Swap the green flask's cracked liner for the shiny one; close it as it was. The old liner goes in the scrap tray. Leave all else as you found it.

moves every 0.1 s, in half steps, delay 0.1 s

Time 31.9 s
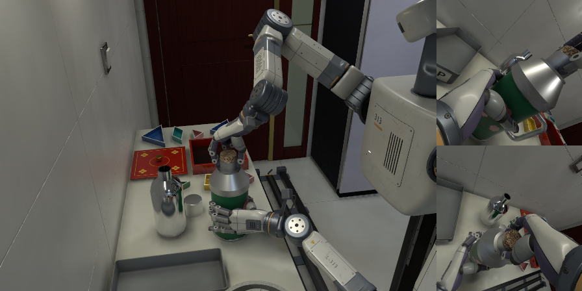C529 R503628457500600501401500516042t514517624i524573625m507575625r490543556l478542551e542557532 L503660456458509591591500542096t502516619i521400623m504400625r486401620l469375583e593674359

R501500502498394501500
R500500500500398500500t502526494i498487497e531546582
R498500501500406500500
R498498501497416499500
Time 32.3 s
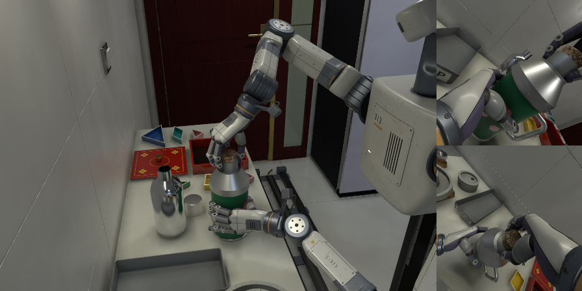C529 R503628457499600501417500445042t515517625i524573625m506575625r490543556l478542551e548567549 L503660456458509590591500542096t502516619i521400623m504400625r486401620l469375583e593674359

R498498501497424499500
R496498501497454499500
hold
R500500500500498500500
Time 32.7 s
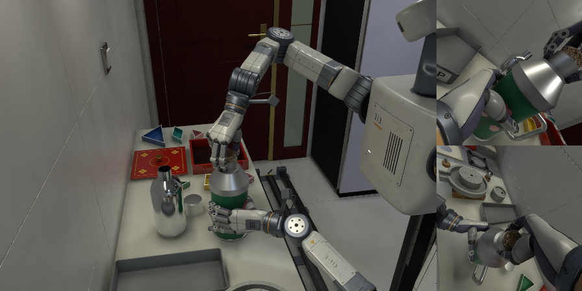C529 R503628457500600500441500419042t515517625i524573625m506574625r490543556l478542551e548572554 L502660456458509590591500542096t502516619i521400623m504400625r486401620l469375583e593673359

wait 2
Rt501521496i499490498m500489497
Rt500507499i500496499m500496499
Rt500499500i500501500m500501500
Rt500497500i499503500m500503500
Rt500495500i499505500m500505500
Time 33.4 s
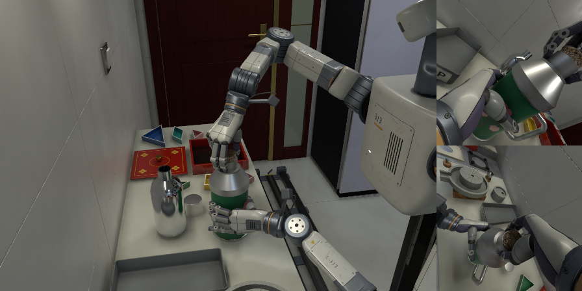C529 R503628457499600500441500419046t515515625i524575625m506576626r490543556l478542551e548572553 L503660456458509590591500542096t502516619i521400623m504400625r486401620l469375583e593673358

Rt500493500i499509500m500509500r500499502l500500503
Rt500495500m500506500r500498506l500499503
Rt500498500i500504500m500503500r500499505l501498506
R500500500500506500500t500501500r500499503l500499504
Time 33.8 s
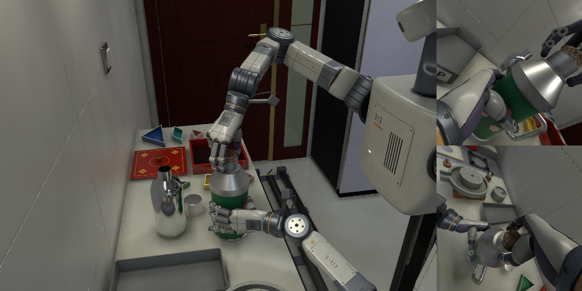C529 R503628457499600500441499419059t515509625i523584625m506584626r490541561l478540554e548572554 L503660456458509591591500542096t502516619i521400623m504400625r486401620l469375583e593673359

R500500500499532498500r500500502l500500503e503476491
R500502500501562497500r500500502l500500502e498466480
R499500498502582499500
R499500498501592502500r500500502
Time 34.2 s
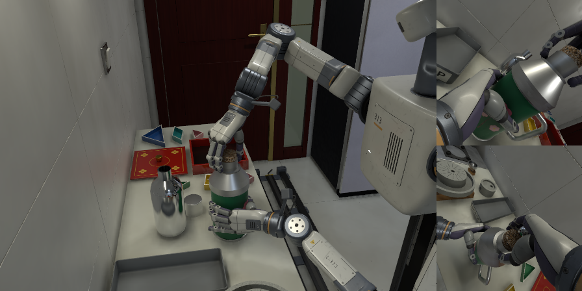C529 R503628458501600500415501447058t515510625i523583625m506583626r490541563l478540558e548567550 L503660456458509591591500542096t502516619i521400623m504400625r486401620l469375583e593674359

R497500499500598500500r500500502l500500501
R497500499500602500500
R497500499502606499500r500499502
R499500498502608499500l501499501e467462393
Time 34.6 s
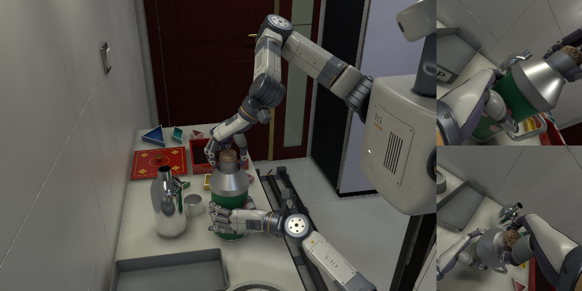C529 R503628458500600499402500519058t515511625i523583625m506583626r490541565l478540559e541558533 L503660456458509590591500542096t502516619i521400623m504400625r486401620l469375583e593674359

R499502498502606499500
R500502500502608499500
R500502500502606499500e477498413
R500500500501608497500e484500421
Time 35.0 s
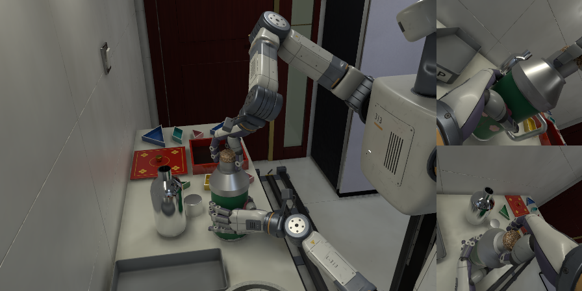C529 R503628458499600500444500583058t515511625i523583625m506583626r490540566l479539560e536555513 L503660456458509590591500542096t502516619i521400623m504400625r486401620l469375583e593674359

R501502497501608497500e487502430
R499502498500608500500
R500500500500606500500
R499500503500606500500e488520477
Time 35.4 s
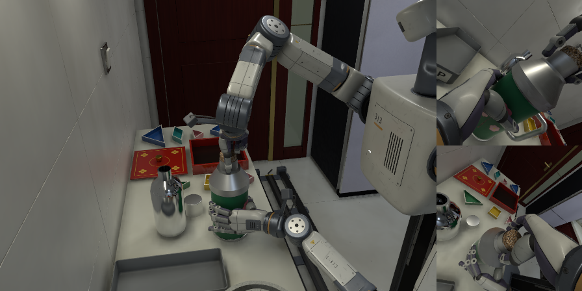C529 R503628457500600500520500598058t515511625i523583625m506583626r491540566l479539560e532557502 L503660456458509590591500542096t502516619i521400623m504400625r486401620l469375583e593673359

R498500501500604500500
R500500500500604500500
R500502500499606498500
R498502501499608498500e497510530
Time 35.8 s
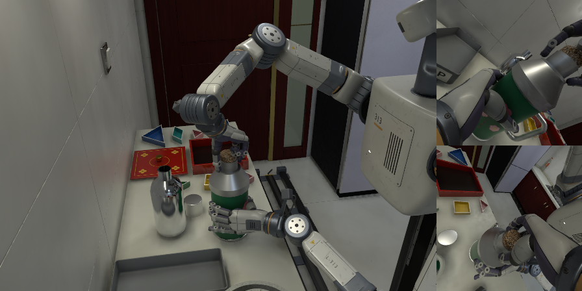C529 R503628457500600500583500556058t515511625i523583625m506583626r491540566l479539560e530562502 L503660456458509591591500542096t502516619i521400623m504400625r486401620l469375583e593674359

R499500503500606500500
R500498500500606500500
R500500500500592500500e509510571
R498500501500554500500
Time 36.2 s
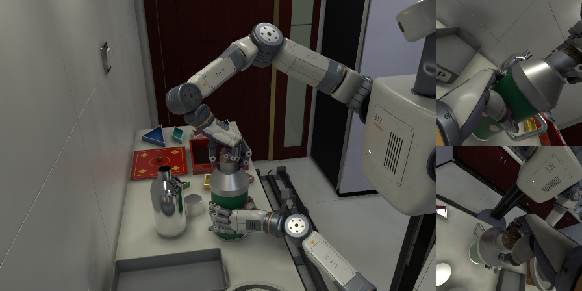C529 R503628457500600500599500484058t515511625i523583625m506583626r491540566l479539560e531562513 L503660456458509591591500542096t502516619i521400623m504400625r486401620l469375583e593674358

hold
hold
hold
R501500502
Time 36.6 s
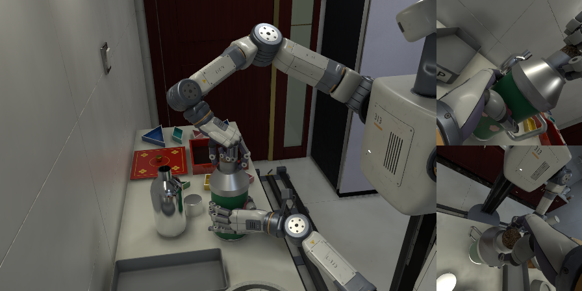C529 R503628457500600500597500476058t515511625i523583625m506583626r491540566l479539560e532563515 L503660456458509591591500542096t502516619i521400623m504400625r486401620l469375583e593674359

Rt500508500i500492500m500491500
Rt500512500i500488500m500488500
Rt500501500i500499500m500499500
Rt500509498i500497499m500497498r500501498l500500499
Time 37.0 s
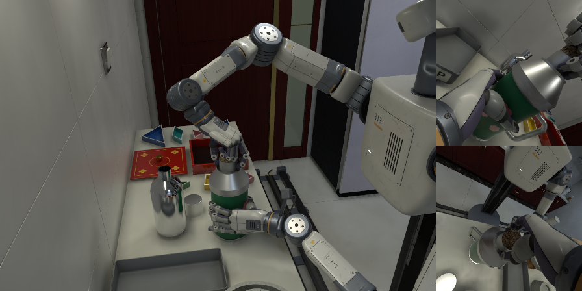C529 R503628458500600500597500476046t515516625i523577626m506577626r490540566l479539560e532563516 L503660456458509590591500542096t502516619i521400623m504400625r486401620l469375583e593674359

Rt501522495i499491498m499491496r500500497l500500497
Rt503534490i499484497m499484495
R500500500500488500500t503531491i499484497r500500497l501500497
R499500498500448500500t503533490i499481496m500481495r500500497l501501497
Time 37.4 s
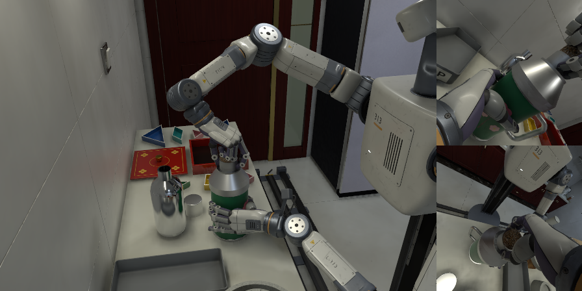C529 R503628458500600500598500479042t515520624i524577625m506576625r491540563l479539557e532563515 L503660456458509590591500542096t502516619i521400623m504400625r486401620l469375583e593674359

R501500496500410500500i498480496
R501500496500396500500m500482495r499500497l500500498
R501500497500394500500t503534489i498482496r499500497l500500498
R500500500500394500500e502488461
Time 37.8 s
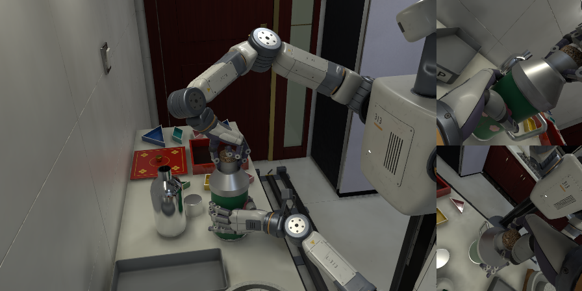C529 R503628457500600499588500547042t516519624i524576625m506575625r490540560l479540554e529564505 L503660456458509590591500542096t502516619i521400623m504400625r486401620l469375583e593674359

R499500498500392500500t502534489m500484495r500501498l500501498
R501500497501394502500e518460479
R501500497501392502500t502533489r500501498
R502500499500392500500t502532490i498483496r500501499l500501499e521464512
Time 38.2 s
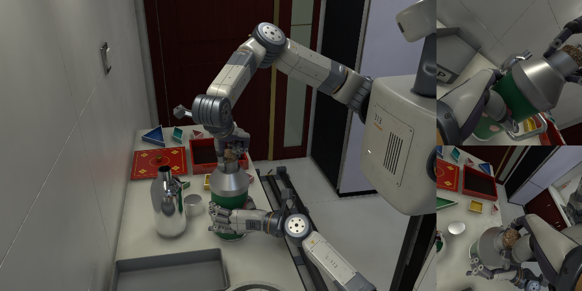C529 R503628457500600500528500596042t516519624i524576625m506575625r490541558l479540552e532558501 L503660456458509590591500542096t502516619i521400623m504400625r486401620l469375583e593674359

R503500501500392500500
R503500501500394500500t501531491i498483497m500485496r500501499l500501499
R502500499500394500500r500501499
R500500500500394500500t501530491i499484497e521488569
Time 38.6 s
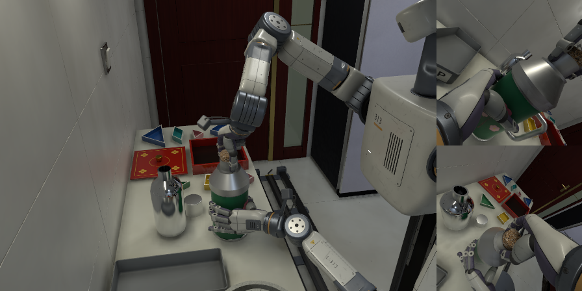C529 R504628457500600500452500587042t516519624i523576625m506576625r490542556l478542551e536554510 L503660456458509590591500542096t502516619i521400623m504400625r486401620l469375583e593674359

R501500502500394500500r499502499e518506585
R503500501500392500500t501529492m500485496
R501500502500392500500
R501500502500394500500
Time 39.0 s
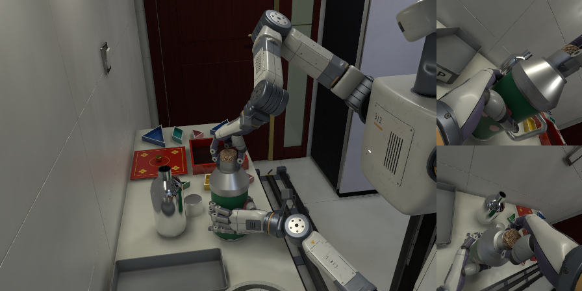C529 R504627457500600501404500527042t515520624i524576625m506576625r490543556l478542551e540557530 L503660456458509590591501542096t502516619i521400623m504400625r486401620l469375583e593674359

R501500502499396498500t501528492i498484497m500486496e536544604
R501500502497398499500t501527493i498485497
R501500502497402499500
R499500503497410499500i498484497e525542557
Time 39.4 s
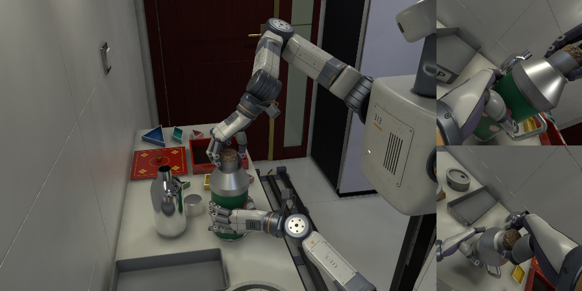C529 R504627458500600501411500454042t515520624i524576625m506576625r489543556l478542551e547567549 L503660456458509590591501542096t501516619i521401623m504400625r486401620l469375583e593674359

R498500501497414499500t502528492m500485496
R498500501498434501500
R499500503497466499500t502529491m500484495
Rt502530491i498483496
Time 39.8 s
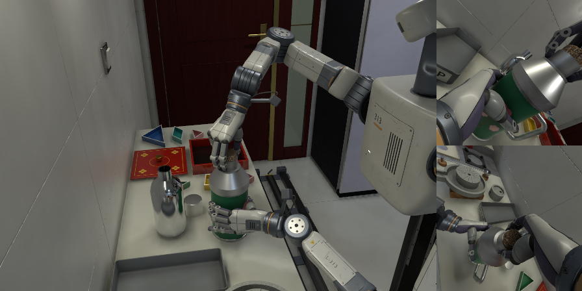C529 R504627458499600500441500419042t515520624i524576625m506576625r489543556l478542551e549573554 L502660456458509590591501542096t502516619i521401623m504400625r486401620l469375583e593674359

R500500500t503531491
R500500500i498482496
R500500500500500500500t501518496i499490498m500491497
Rt500502500i500499500m500499500
Rt500498500i500502500m500502500
Rt500496500i500504500m500504500
Rt500491500i500508500m500508500r500499502l500499501
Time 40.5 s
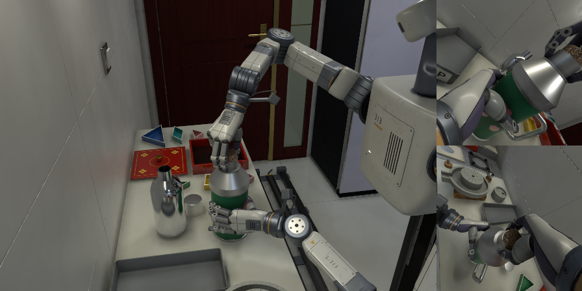C529 R504627458500600500442500419047t515517624i523579625m506579625r489543556l478542551e549573554 L503660456458509590591500542096t502516619i521400623m504400625r486401620l469375583e593674358

Rt500491500r500498504l500498504
Rt500495500i500502500m500503500r501496505l501497504
Rm500499500r500498506l501499505
R498500501500516500500t500501500i500498500r500500504
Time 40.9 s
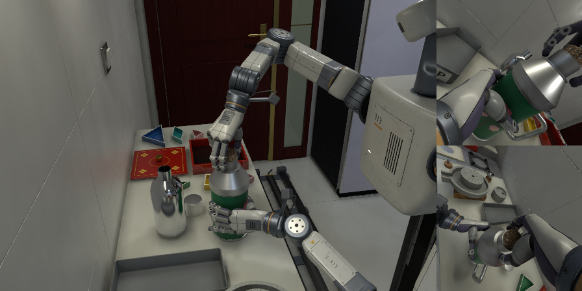C529 R504627458500600500442500419060t515510624i523584625m506584626r490540561l478539555e549573554 L503660456458509591591500542096t502516619i521401623m504400625r486401620l469375583e593674359

R500502500500548500500r500501503l501500503
R500502500502572499500r500500502l500500502
R499500498502586499500r500500502l500500502
R499500498500596500500r500500502
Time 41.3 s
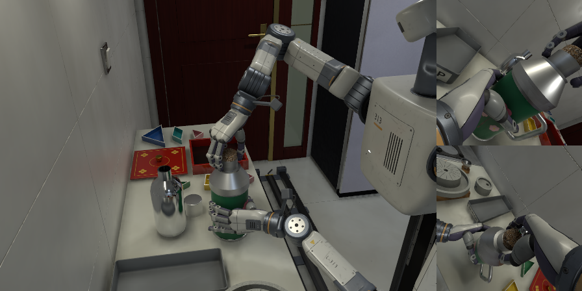C529 R504627458500600501412501453058t515510624i524583625m506583626r490540564l478539558e547567549 L503660456458509591591500542096t502516619i521400623m504400625r486401620l469375583e593674359

R499500498500604500500
R497500499500608500500
R497500499500612500500e464456392
R499502498502612499500
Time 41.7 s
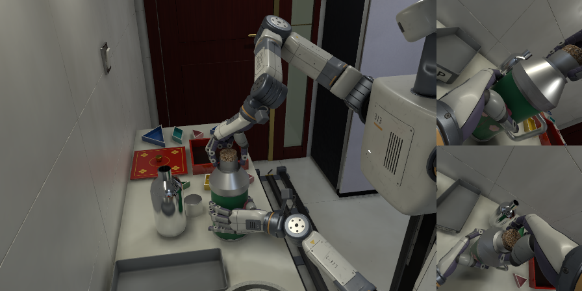C529 R503627458500600499404500529058t515510624i524583625m506583626r490541566l478539559e540558531 L503660456458509590591500542096t502516619i521400623m504400625r486401620l469375583e593674359

R499500498502612499500
R499500498501612497500
R500502500501612497500e484492413
R502504499501612497500e497478415
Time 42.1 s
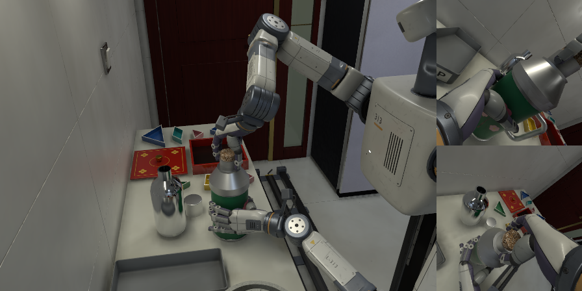C529 R503628458500600500456500590058t515510624i524583625m506583626r490541566l478539559e535556511 L503660456458509590591500542096t502516619i521401623m504400625r486401620l469375583e593674359

R501500497502586499500e504480435
R499498498500542500500
R498500501500512500500
R499500503
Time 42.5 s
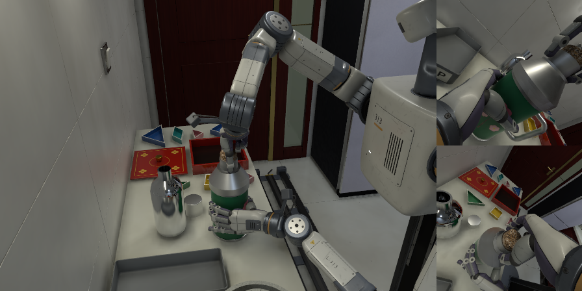C529 R503627458500600500495500600058t515510624i524583625m506583626r490541566l478539559e535553503 L503660456458509590591500542096t502516619i521400623m504400625r486401620l469375583e593674358

hold
Rt500512500i500488500m500488500
Rt501508500i500496500m500496499
Rt500503500i500497500m500496500
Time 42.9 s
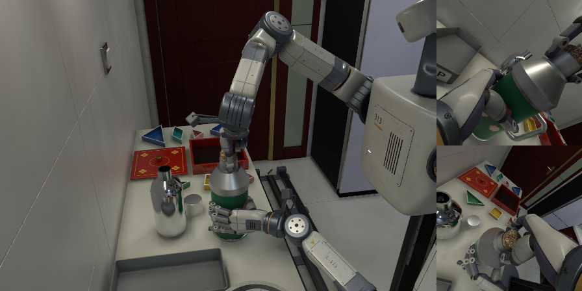C529 R503627458500600500495500600046t515516625i524576626m506576626r490541566l478539559e535553503 L503660456458509591591500542096t502516619i521401623m504400625r486401620l469375583e593674358

Rt500503499i500497499m500497499
Rt501517497i499489498m500490498r500500498l501500499
Rt503530493i499483497m500484496r500500497l501500497
R500500500t503535489i498482496m500483494
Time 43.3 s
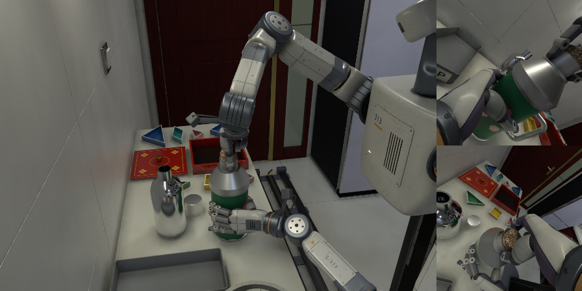C529 R503627458500600500495500600043t515517624i524574625m506575625r490541564l479539558e535553503 L503660456458509591591500542096t502516619i521401623m504400625r486401620l469375583e593674358

Rt503535490r500500497
R500500500500476500500t503536489i498482496m499482494r500500497l501500498
R498500501500434500500l501501498
R498500501500404500500r500500497l500501498e518484553
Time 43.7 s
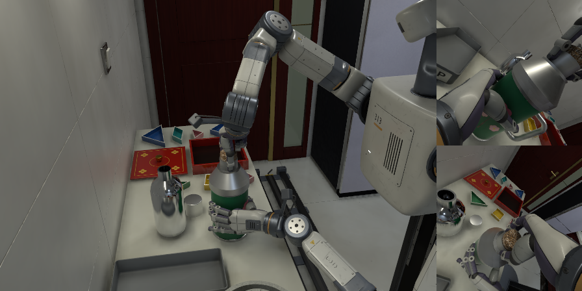C529 R503627458500600500473500596041t515518624i524574625m505574625r490540561l479540555e536553506 L503660456458509591591500542096t502516619i521400623m504400625r486401620l469375583e593674359

R500500500500392500500t502534490i498483496m500483495l500500498
R500500500500392500500t502532491i498484496m501485495r500501497l500500498
R498500501500392500500t502530492i498485497m501485496l500501498e524508593
R498500501500392500500t501528493i499486497m500486496r500501498l500501498
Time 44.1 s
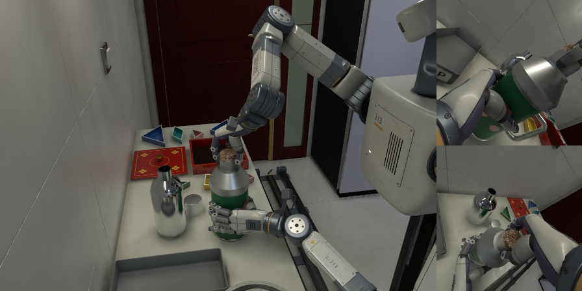C529 R503627458500600500412500548042t515518624i524574625m506574625r490541558l479540553e540552523 L503660456458509590591500542096t502516619i521400623m504400625r486401620l469375583e593674359

R499500498500392500500t501527493
R499500498500392500500t501526494i499487498m500487496r499501499l500501499e530544604
R500500500497394499500t501525494
R500500500497402499500
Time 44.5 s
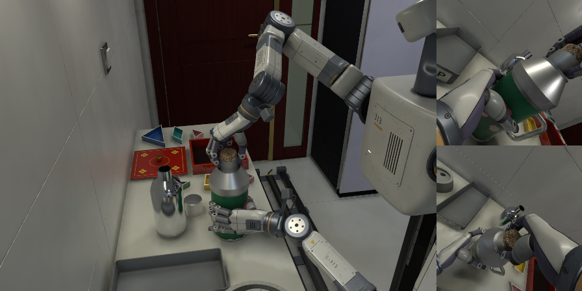C529 R503627457500600500404500472042t515518624i524574626m506575625r490542557l478542551e547561544 L503660456458509590591500542096t502516619i521400623m504400625r486401620l469375583e593674359

R500502500498410501500t501524494i498488497r500501499e521544556
R499500498500418500500m500488496
R499498498500442500500
R497496499t502528493i498486497m500486496
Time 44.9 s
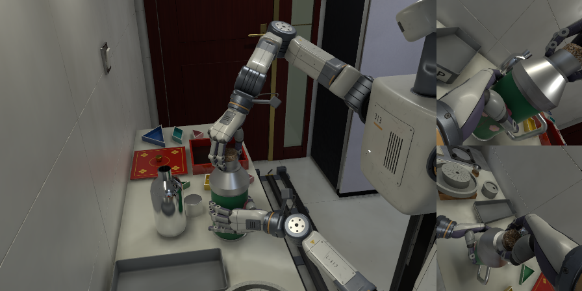C529 R503627457500600500434500425042t515517624i524574625m506574625r490543556l478542551e549568552 L503660456458509590591500542096t502516619i521400623m504400625r486401620l469375583e593674359

R500496500500494500500t502532491i498484497m499484495
R500496500t502533491
hold
Rt502531491
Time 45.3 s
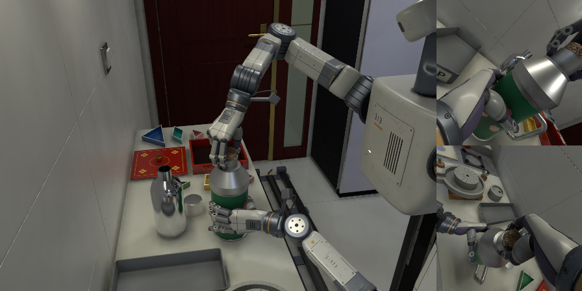C529 R503626457500600500436500423042t514517624i524574626m505574625r490543556l478542551e549569553 L503660456458509591591500542096t502516619i521400623m504400625r486401620l469375583e593673359

Rt503529493i498486497m500485496 Lt498476504i499521501m500511500r501512501
Rt502528493m500486496 Lt499490502i499510501m500505500r501509501
Rt502527493i499487497 Lt500501500i500499500m500499500r500499500
Rt502526494m501487496 Lt500503498i500498500m500498500r500498500l500499499
